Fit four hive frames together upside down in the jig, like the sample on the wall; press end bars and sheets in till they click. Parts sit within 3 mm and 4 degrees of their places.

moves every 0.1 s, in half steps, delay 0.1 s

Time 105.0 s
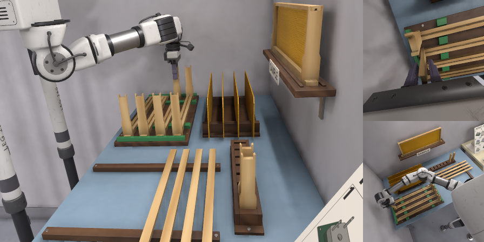C521 R487584605499600499488499401025e484522514

R502418487e498456489
R506422469
R511452436
R519484406
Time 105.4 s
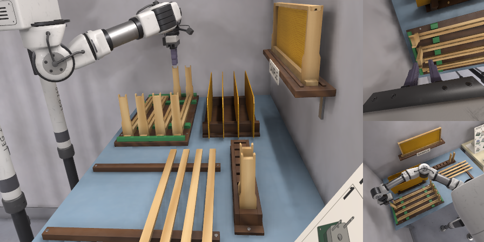C521 R488567600499600500488500401025e484513511

R523500394e540484395
R521502393e531482393
R520502392e524486393
R521502390e518494391
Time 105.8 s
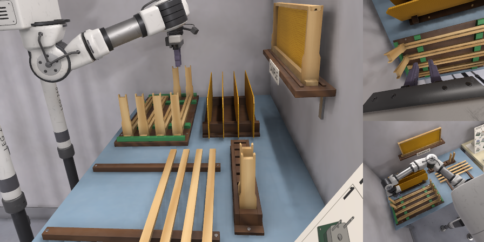C521 R493566577500600500488500401025e492509489

R521502390e511496393
R521502390e504496392
R521500393e497496395
R521502393e492500396
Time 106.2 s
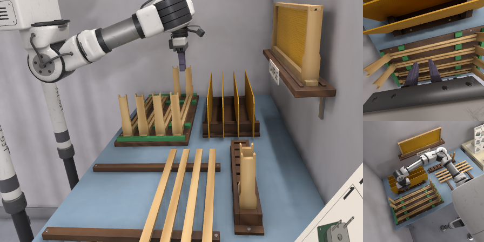C521 R498566553500600500488500401025e495507465

R521502393e484502395
R520502392e478502397
R520500392e471502400
R521500393e466504403
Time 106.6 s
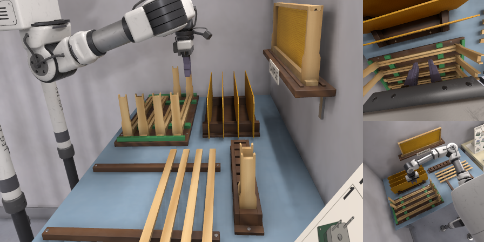C521 R502566530500600500488500401025e491508442

R521502393e462510408
R521502393e456510409
R522500391e451510415
R522500391e446510419
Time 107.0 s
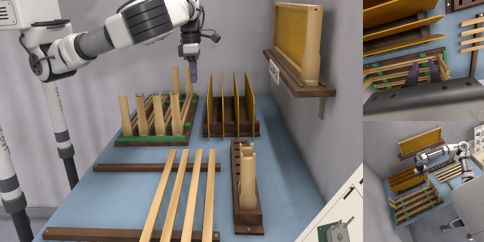C521 R507566506500600500488500401025e483509421

R521500393500502500500e444512425
R521500393e442512431
R521500393e442512438
R520500392e441516442
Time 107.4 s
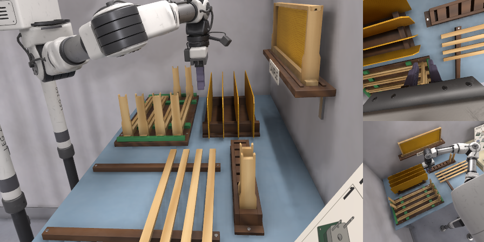C521 R512566483500600501487501401025e470512404

R520500392e442510451
R521502393
R522502391
R522500391
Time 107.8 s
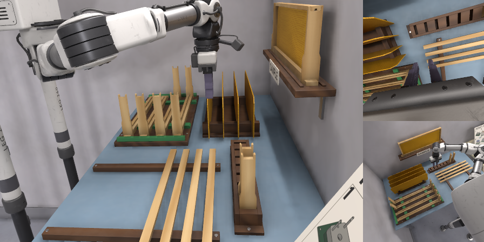C521 R517566459500600501487501401025e457515393

R521500393e455506473
R520500392e459502478
R520500392e462504481
R520500392
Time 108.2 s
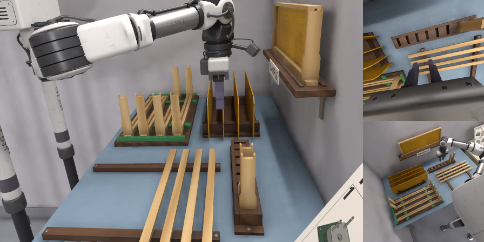C521 R522566435500600501487501401025e447518386

R521500393
R521502393
R521502393497500500500e486500495
R519502399e494496498
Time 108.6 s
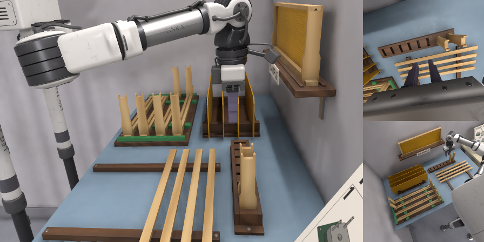C521 R526566412500600502487501401025e441520383

R514510423e497506498
R509520449e501510498
R507516475
hold
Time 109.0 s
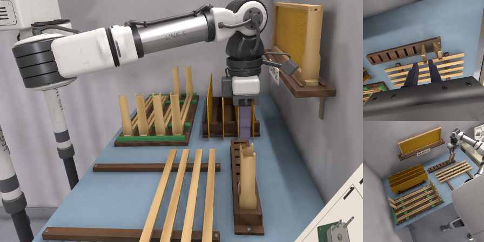C521 R529569397499600501487501401025e441521383

hold
hold
R500524500
R500550500
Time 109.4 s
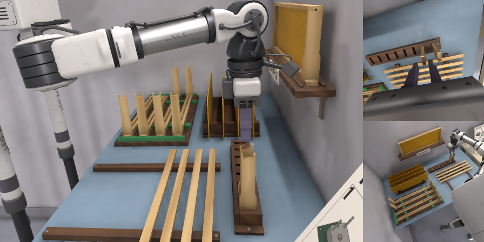C521 R530570397500600501487501401025e441521383

R501576498
R500590500e498542496
R500578500e499534494
R500556500e498524499
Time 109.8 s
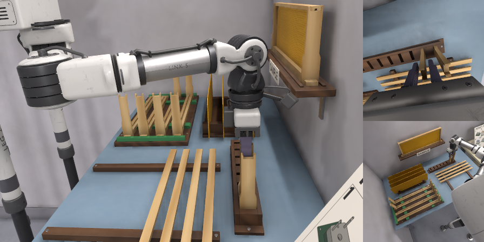C521 R530587396499600501487501401025e440529382

R500536500
R500520500
R500508500
hold
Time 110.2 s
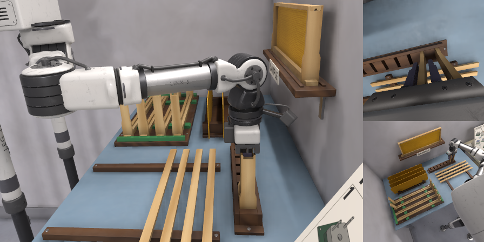C521 R530594396500600501487501401025e440533382

hold
R500500500500500500475
hold
hold
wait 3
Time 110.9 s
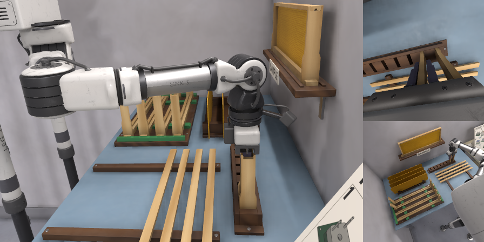C521 R530594396500600501487501401010e440534382

R500496500
R500474500
R500446500
R499426502
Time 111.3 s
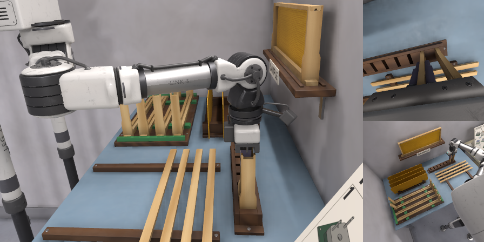C521 R530591396500600501487501401009e440533382

R497418510e505456504
R491426541502500501500e502458504
R483440572e498464503
R477454590
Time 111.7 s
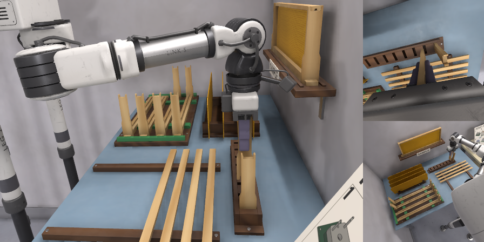C521 R529575400499600501487501401009e440525382

R474464596
R474466601e510478507
R474468601e513474510
R474466601e520476513
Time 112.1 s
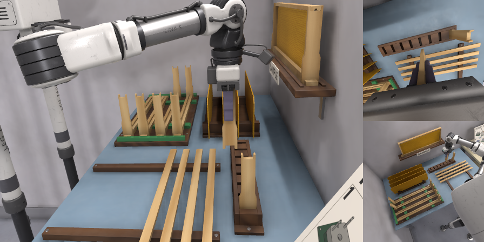C521 R523566421499600500487500401009e441519383

R475466602e523474515
R475466602
R474468601
R474466601
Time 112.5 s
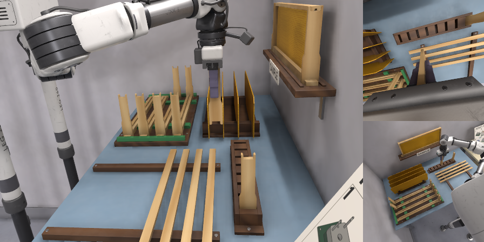C521 R517559443499600500487500401009e447513387

R474466601e539466532
R474468601e539460537
R474468601
R475466599
